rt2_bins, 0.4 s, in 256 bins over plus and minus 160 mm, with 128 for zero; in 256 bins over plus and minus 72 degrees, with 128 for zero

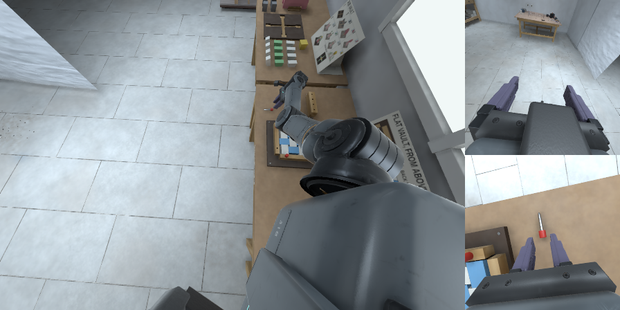R 251 -769 64, 30 14 -94, 41 -91 -1, 32. L 566 425 577, 88 31 -35, 32 -95 -2, 94. Base. Head -62 69. Camera 186 -50 875, 17 -32 -93, -88 -47 0

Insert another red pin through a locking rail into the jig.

0 128 128 124 128 128 128 168 128 128 128 128 128 128 0 128 128 128 128 128
